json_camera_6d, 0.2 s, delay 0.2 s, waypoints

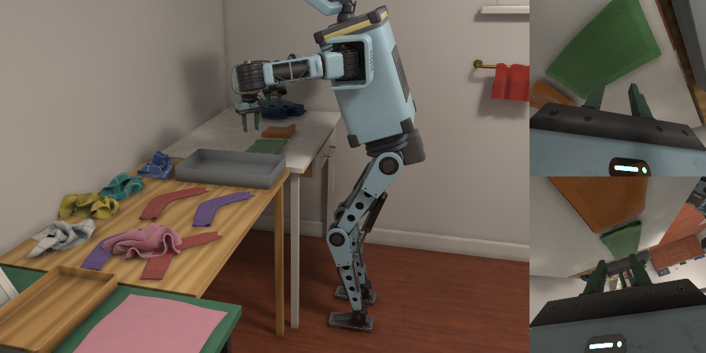R 36 -327 2444, -11 90 -43, 94 -5 -34, 41. L -58 -203 2197, 4 89 45, -92 21 -34, 41. Base. Camera 1489, -2 -93 -36
{"right": {"position": [0.036, -0.327, 2.444], "rotation": [0.324, 0.437, 0.839, 0.940, -0.047, -0.338], "gripper": 0.041}, "left": {"position": [-0.058, -0.203, 2.197], "rotation": [0.401, 0.401, -0.823, -0.915, 0.215, -0.341], "gripper": 0.041}, "base": [0.000, 0.000, 0.000]}

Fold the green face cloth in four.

{"right": {"position": [0.051, -0.342, 2.454], "rotation": [0.288, 0.467, 0.836, 0.947, -0.008, -0.321], "gripper": 0.044}, "left": {"position": [-0.038, -0.205, 2.229], "rotation": [0.617, 0.342, -0.708, -0.787, 0.287, -0.547], "gripper": 0.041}, "base": [0.000, 0.000, 0.000]}
